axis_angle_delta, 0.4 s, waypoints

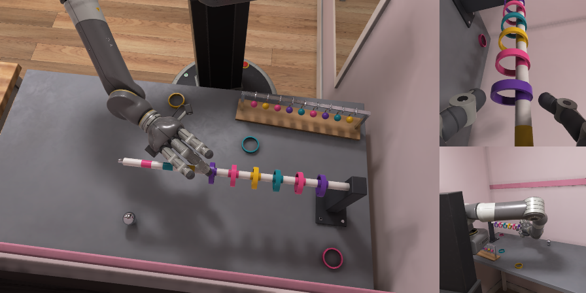R 614 -176 989, 78 62 -14, 25 -9 96, 67, tips 0 -46 176, 30 116 163, 0 44 178, -30 118 162. Base. Camera 881 -191 1784, -37 7 -92, 20 98 0

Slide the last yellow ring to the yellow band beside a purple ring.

position: -2.5 -0.1 0.2; rotation: 0.24 0.97 -0.03 0.7; gripper: 6.8; thumb: 0.0 0.0 0.0; index: 0.0 0.8 -0.6; middle: 0.0 0.1 0.0; ring: 0.0 0.6 -0.5
